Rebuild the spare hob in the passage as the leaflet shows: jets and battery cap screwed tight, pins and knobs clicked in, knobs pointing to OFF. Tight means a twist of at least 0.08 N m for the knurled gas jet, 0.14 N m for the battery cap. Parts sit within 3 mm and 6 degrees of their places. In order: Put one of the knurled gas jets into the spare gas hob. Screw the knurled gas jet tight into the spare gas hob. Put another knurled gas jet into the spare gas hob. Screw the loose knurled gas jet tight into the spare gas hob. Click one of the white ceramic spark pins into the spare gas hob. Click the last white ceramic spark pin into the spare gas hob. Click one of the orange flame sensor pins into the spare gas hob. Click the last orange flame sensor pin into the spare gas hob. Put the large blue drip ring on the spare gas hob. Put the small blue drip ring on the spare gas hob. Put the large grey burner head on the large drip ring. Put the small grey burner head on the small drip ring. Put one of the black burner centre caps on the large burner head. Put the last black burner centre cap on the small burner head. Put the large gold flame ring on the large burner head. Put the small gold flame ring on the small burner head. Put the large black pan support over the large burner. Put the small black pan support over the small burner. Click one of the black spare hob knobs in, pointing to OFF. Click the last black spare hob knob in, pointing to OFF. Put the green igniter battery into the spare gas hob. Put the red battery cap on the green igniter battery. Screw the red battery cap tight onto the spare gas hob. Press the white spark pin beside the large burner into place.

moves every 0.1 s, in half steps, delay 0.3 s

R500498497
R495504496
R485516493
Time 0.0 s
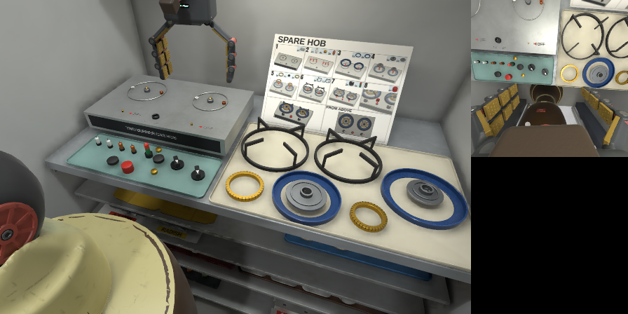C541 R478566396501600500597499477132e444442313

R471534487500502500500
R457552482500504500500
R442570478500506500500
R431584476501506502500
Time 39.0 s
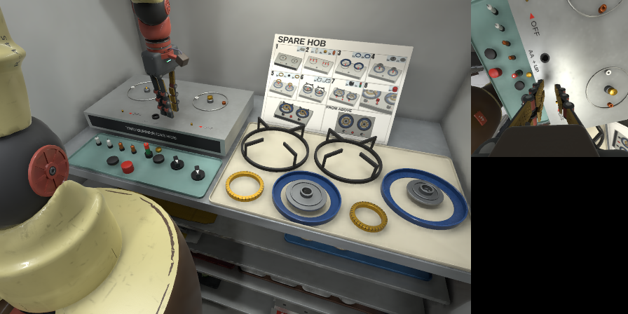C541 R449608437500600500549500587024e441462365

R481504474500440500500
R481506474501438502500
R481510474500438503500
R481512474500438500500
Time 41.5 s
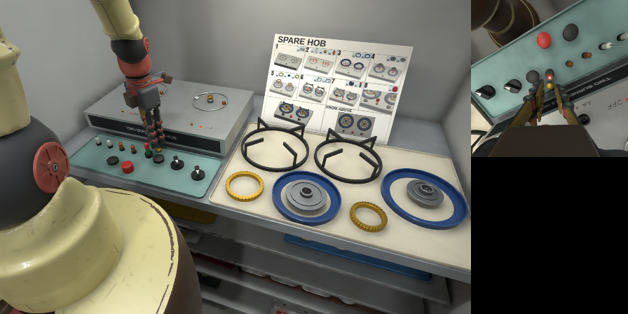C541 R436625423500600500428500570024e436467367

R502512499
R502512496
R502512496
R500512497
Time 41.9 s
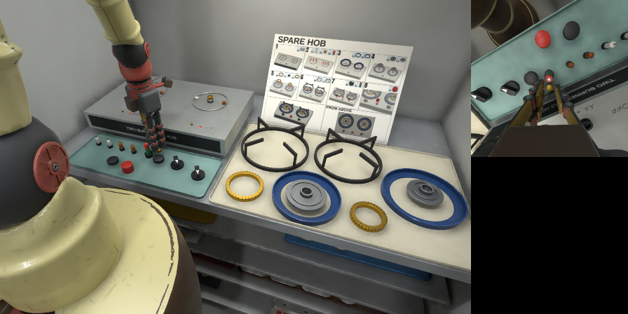C541 R436629423500600500429500570024e435470370

R502510499
R500508497
hold
hold
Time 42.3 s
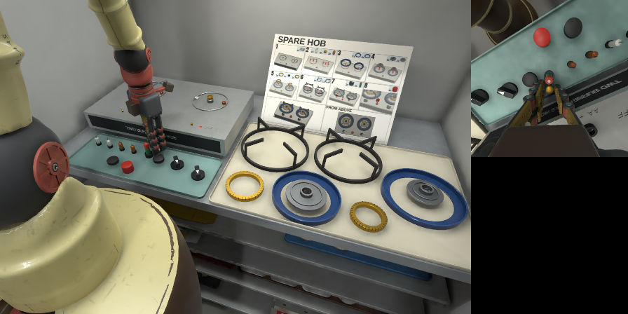C541 R436632423500600500429500570024e435471372

hold
R502498499501500502483
hold
hold
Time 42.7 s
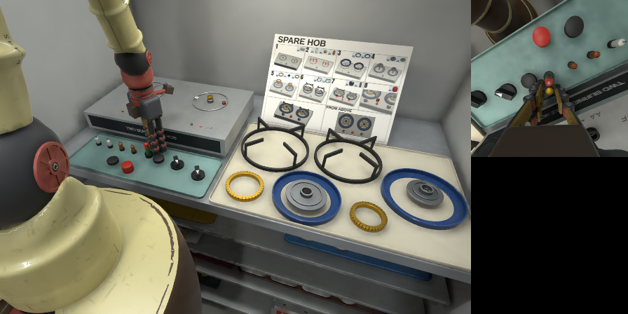C541 R436633423500600500429500570024e435472373

hold
hold
hold
hold
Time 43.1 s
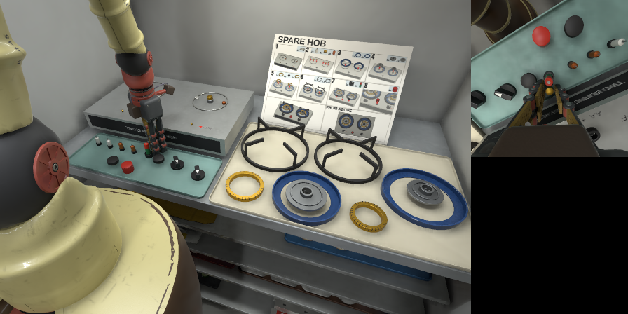C541 R436634423500600500429499570020e436472373

hold
hold
hold
hold
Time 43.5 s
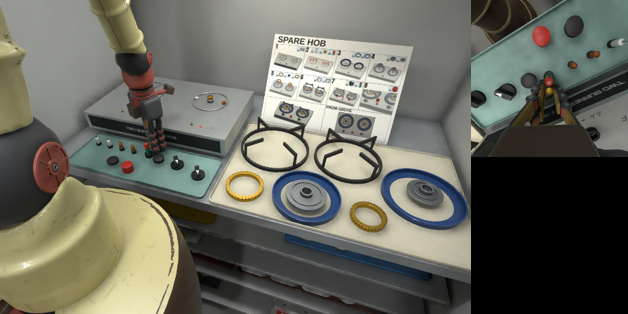C541 R436634423500600500429500570017e436472373

hold
R500488497500500500500
R500480497
R500478497
R502482496
R503488498
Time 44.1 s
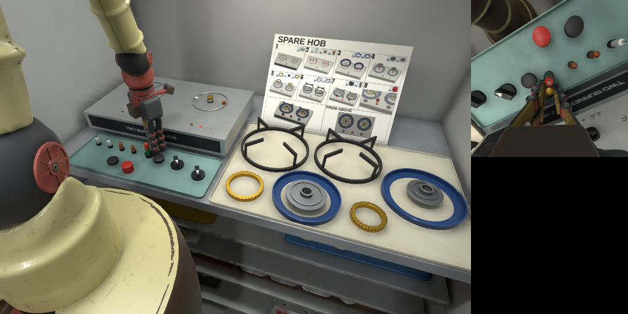C541 R436633423500600500429500570017e436472372

R502494499
hold
hold
R500482497
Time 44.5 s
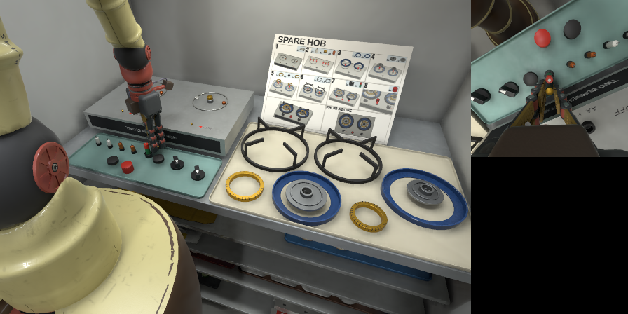C541 R436630423500600500429500570017e436470370

R500466497
R502446499
R501430502
R494416519
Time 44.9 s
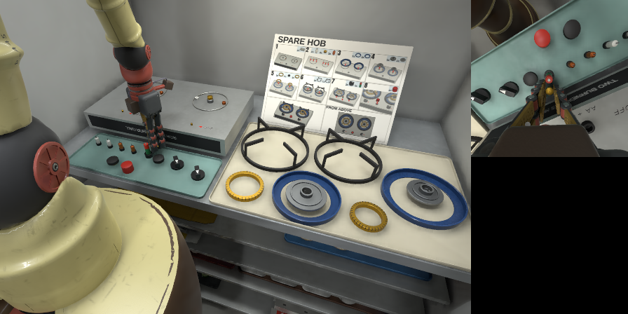C541 R436629423500600500429500570017e436469370

R487416544
R476442579
R468474608498498501500
R462490624
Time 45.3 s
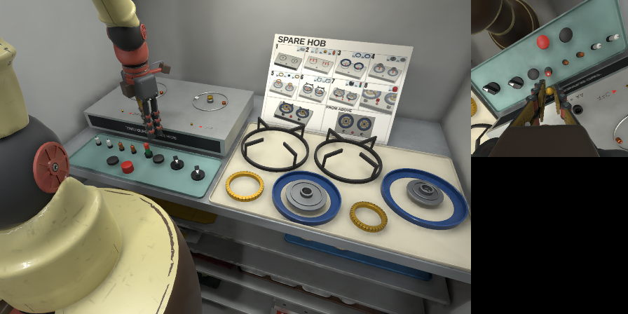C541 R435613426500600501429499570017e435461361

R462490624
R464488620
R463486616503498500500
R466486612
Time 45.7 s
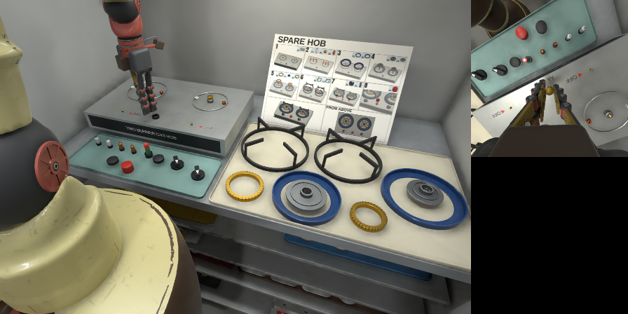C541 R429608445500600499428501570017e432466371

R468490605
R472492587
R478492568
R487492544
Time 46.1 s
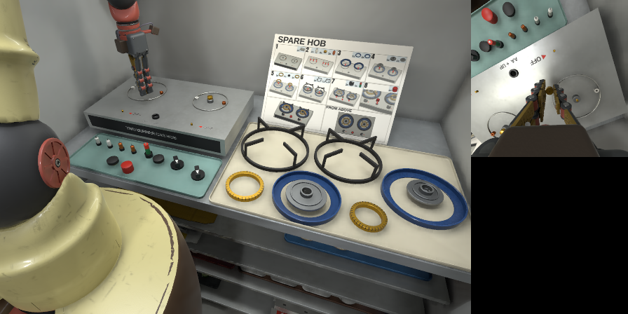C541 R421606471500600499428501569017e428477385

R494494526
R498494511
hold
hold
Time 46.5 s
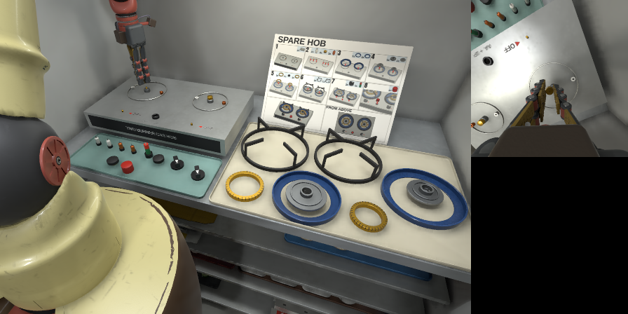C541 R416605487500600499428501569017e426486394

hold
hold
hold
hold
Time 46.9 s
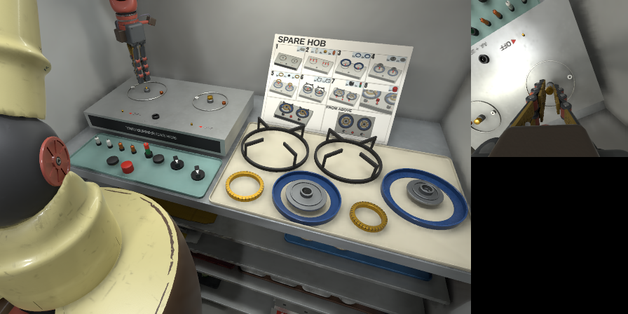C541 R416605488500600500428500569017e426487395

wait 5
R504508499
R504520502
R504526502
R503522500
R503514498503498500500
R502508496
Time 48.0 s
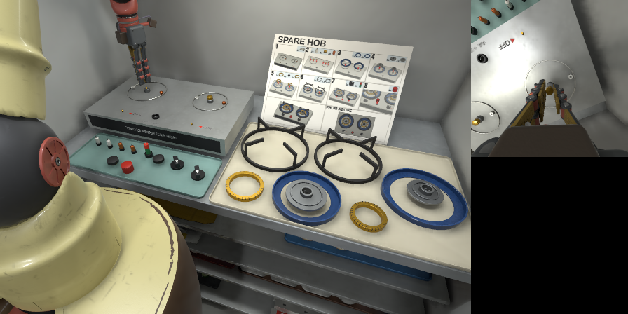C541 R416607489500600500428500569017e426489396

R500504497
R500504497
R502504496
hold
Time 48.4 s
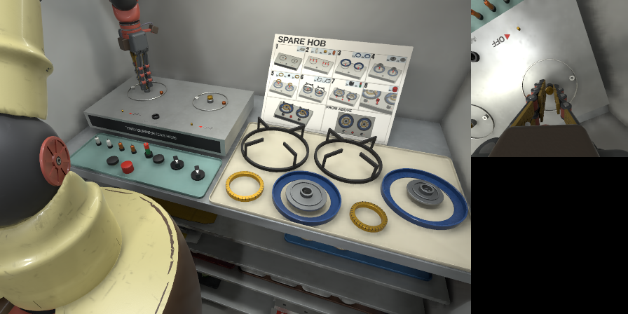C541 R416611489500600501427499569017e426490397

hold
R502504499498548501500
R498504501498596501500
R500504503499616498500
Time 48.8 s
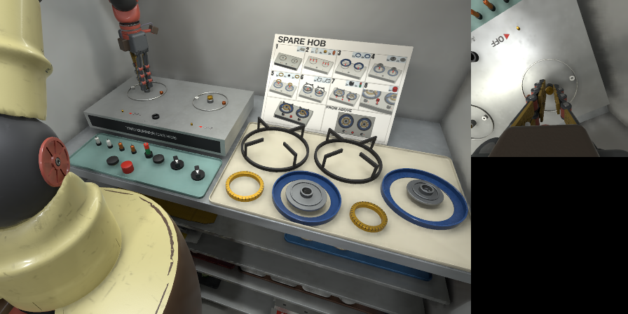C541 R416612489500600501427499569017e426491397

R500504503499618498500
R502504503500618500500
R502504503498618501500
R504502502498618501500
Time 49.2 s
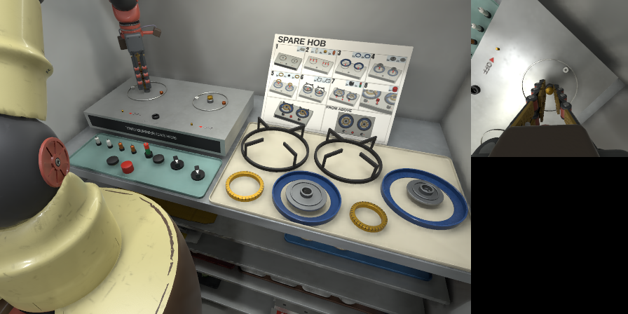C541 R416612490500600500483500599017e425492398

R504502502500618500500
R506502501500618500500
R507502500500620500500
R507502500500620500500
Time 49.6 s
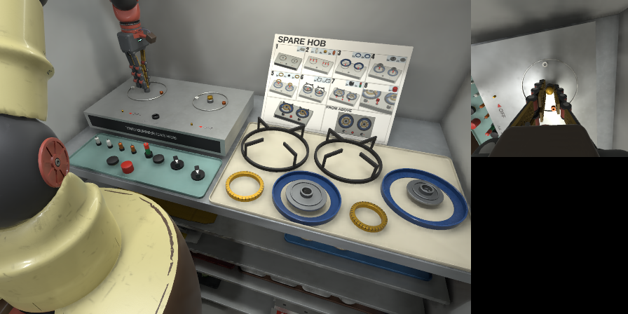C541 R416612491500600500555500584017e425493399

R509502499500618500500
R508502497500618500500
R508502497500618500500
R506502495499618498500
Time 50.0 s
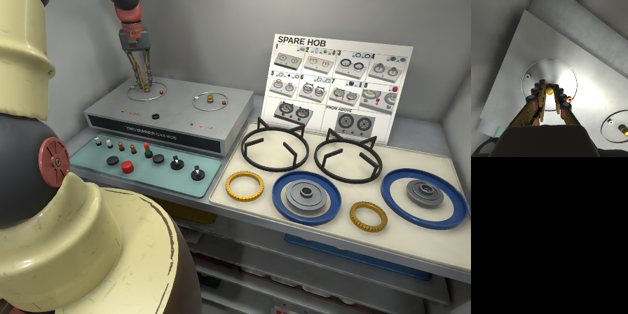C541 R417612492500600500600500502017e426493399

R507502492499618498500
R505500494500618500500
R504500492500620500500
R504500492499620498500
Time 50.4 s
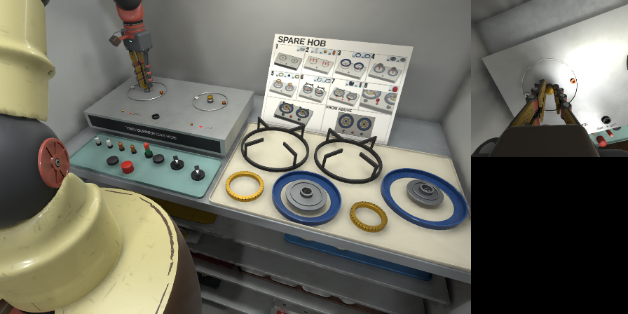C541 R418612491500600500567500426017e427493399

R501500492499614498500
R502500493499586498500
R501500494500558500500
R502500496500542500500
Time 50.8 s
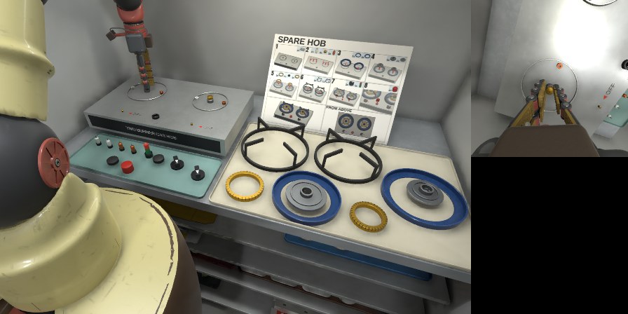C541 R418612490500600500488500401017e427492398

R502500496500540500500
R502500496500540500500
R501500494500546500500
R501500494499572498500
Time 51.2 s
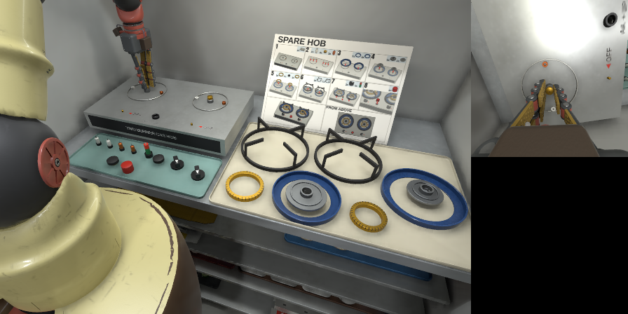C541 R418612490500600500452500413017e427491398

R498500494499592498510
R499500496499566498509
R502500496500528500500
hold
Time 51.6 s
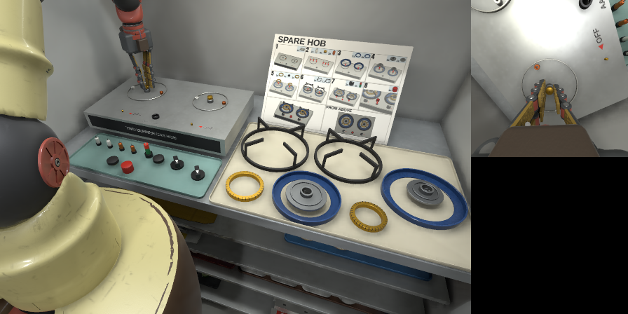C541 R418612489500600500417500444017e427491397

hold
hold
hold
hold
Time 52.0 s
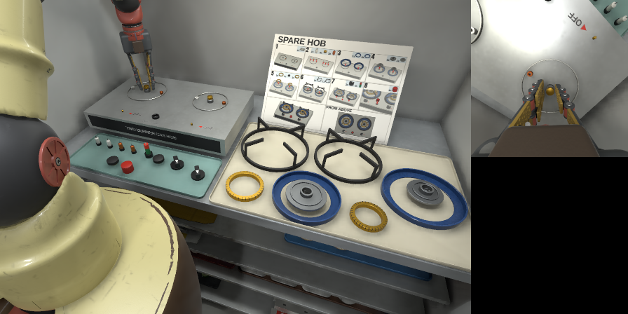C541 R418613489500600500407500463026e427491397

hold
R500496503
R496496508500492500500
R496496505500452500500
R500496500500410500500
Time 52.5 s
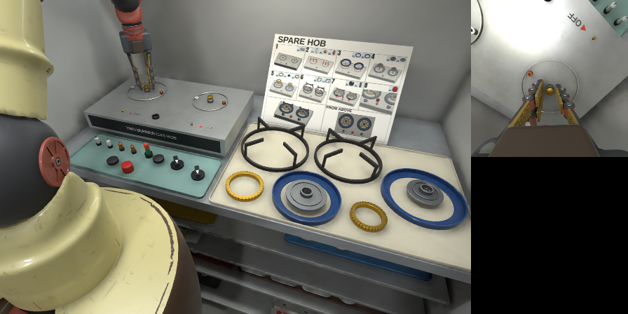C541 R418612489500600500407500463026e426491397

R503494498501390502500
R502494496501386502500
R502496496501386502500
R500496497501384502500
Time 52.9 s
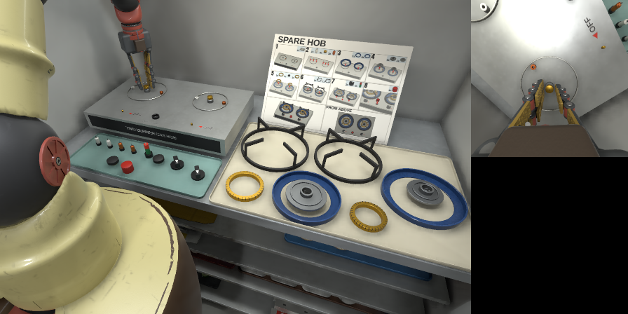C541 R417612490500600500432500427026e426492398

R502496499501384502500
R502496499502386499500
R503494498502386499500
R500494497501384502500
